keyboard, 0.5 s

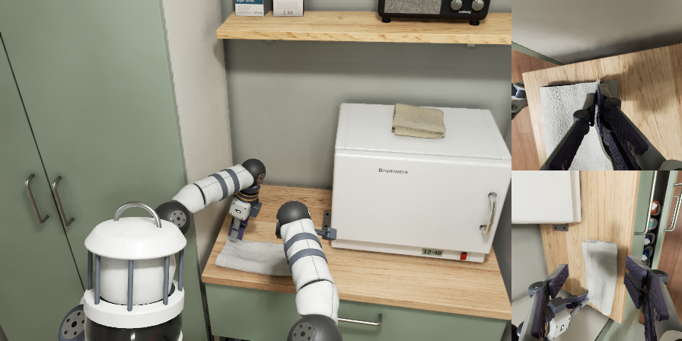R 78 784 896, 12 81 58, -17 59 -79, 80. L -98 902 1082, -27 96 4, 36 6 93, 2. Camera 1798, -2 53 85, 100 4 0

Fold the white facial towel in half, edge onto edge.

L> d5 f4 w18 i4 l1 x2
